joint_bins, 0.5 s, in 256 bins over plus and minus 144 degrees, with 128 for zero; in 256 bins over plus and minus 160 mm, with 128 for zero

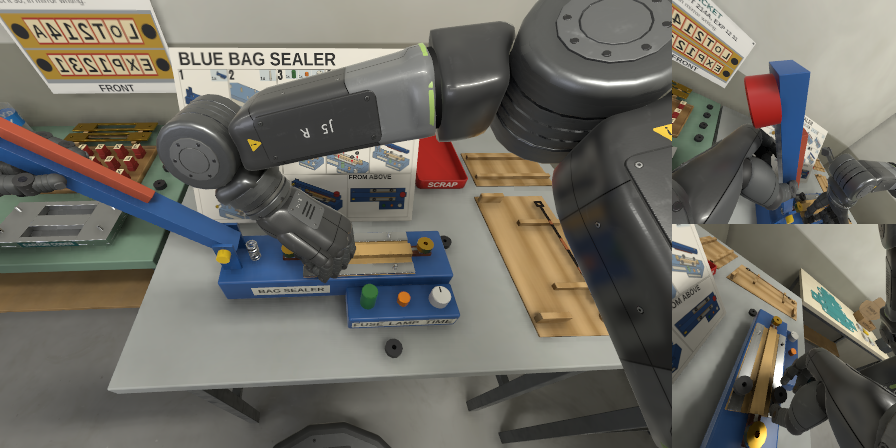R joints 121 -1 -106 90 -60 111 13, 395 -4 87, 0 0 -100, -29 -96 0, 18, tips 15 24 124, 16 70 125, 6 43 74, -10 40 66, -21 39 60. L joints 97 97 -83 117 164 -36 11, 432 270 242, -3 -99 -17, -100 3 0, 16, tips 15 -25 124, 15 -66 126, 6 -45 62, -10 -43 55, -22 -41 51. Torso joints 172. Base. Head -4 40. Camera 166 -2 447, 64 -6 -77, -7 -100 2

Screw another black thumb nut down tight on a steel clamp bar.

135 134 128 151 103 115 88 46 128 128 128 128 128 128 128 128 128 128 128 128 128 128 128 128 128 128 128 128 128 128 3 128 128 128 128 128 128 128 128 128 128 128 128 128 128 128 128 128 128 128 128 128
